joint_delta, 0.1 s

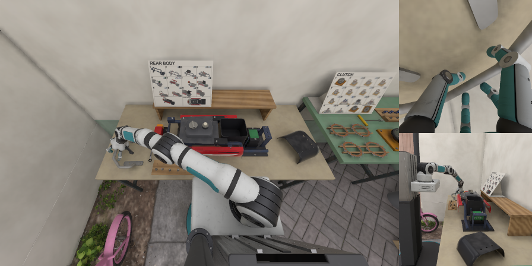R joints -59 84 37 31 34 -55, 426 762 54, -1 55 -84, -3 84 55, 47, tips 0 -14 147, 71 -23 147, 24 33 147, -24 33 147, -71 -23 147. Torso joints 713. Base. Head 0 57. Camera 12 191 906, 54 0 -84, 0 -100 0

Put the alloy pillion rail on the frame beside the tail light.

R500500501500500500490t500506500i542486482m497496500r503496500l459487482 B500500500
